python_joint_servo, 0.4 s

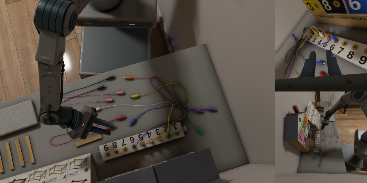R joints 14 46 -1 97 -110 -70 72, 622 50 132, 18 86 -48, 78 -42 -46, 21. Torso joints 488. Camera 726 166 1309, -21 -1 -98, -3 100 -1
arm.servo_j([0.247, 0.800, -0.022, 1.693, -1.922, -1.219, 1.255])
arm.gripper.move(0.021)
torso.move(0.488)

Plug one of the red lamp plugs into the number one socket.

arm.servo_j([0.169, 0.825, -0.080, 1.492, -2.301, -1.288, 0.938])
